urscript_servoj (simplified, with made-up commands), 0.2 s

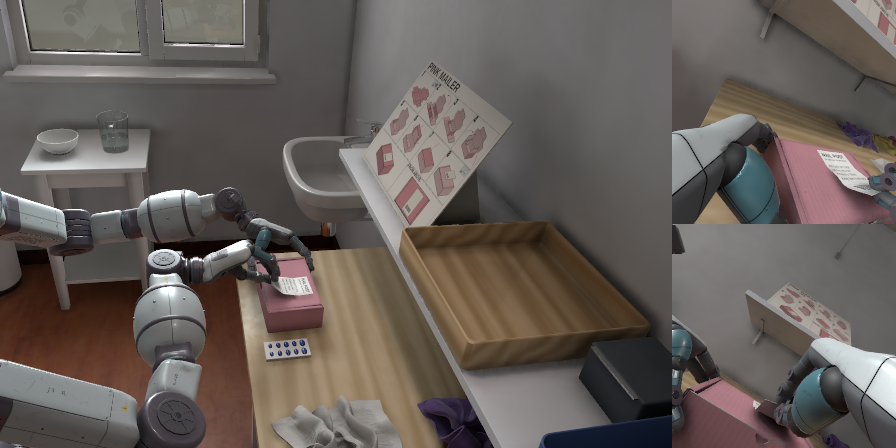R joints 94 7 -88 103 -27 -93 85, 745 242 884, 77 3 -63, 63 3 77, 0, tips 22 50 152, 30 65 155, 6 67 153. L joints 53 46 -8 87 96 -56 15, 796 353 815, 2 -85 -53, -100 -3 0, 119, tips 21 23 146, 30 -136 149, 6 -129 155. Torso joints 346. Base. Camera 580 -917 1746, 23 83 -51, 97 -22 8
right: servoj([1.6346, 0.1167, -1.5388, 1.7989, -0.4674, -1.6152, 1.4898])
right: rq_move(255)
right: set_thumb([0.022, 0.050, 0.152])
right: set_index([0.030, 0.065, 0.155])
right: set_middle([0.006, 0.067, 0.153])
left: servoj([0.9279, 0.7966, -0.1416, 1.5164, 1.6670, -0.9812, 0.2704])
left: rq_move(0)
left: set_thumb([0.021, 0.023, 0.146])
left: set_index([0.030, -0.136, 0.149])
left: set_middle([0.006, -0.129, 0.155])
set_torso([0.346])
set_base([0.000, 0.000, 0.0000])

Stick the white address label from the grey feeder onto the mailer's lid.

right: servoj([1.6316, 0.1167, -1.5398, 1.7968, -0.4696, -1.6138, 1.4920])
right: set_thumb([0.024, 0.063, 0.148])
right: set_index([0.029, 0.051, 0.149])
right: set_middle([0.007, 0.063, 0.151])
left: servoj([0.9298, 0.7974, -0.1435, 1.5159, 1.6661, -0.9836, 0.2722])
left: set_thumb([0.021, 0.019, 0.147])
left: set_index([0.030, -0.131, 0.151])
left: set_middle([0.006, -0.120, 0.156])
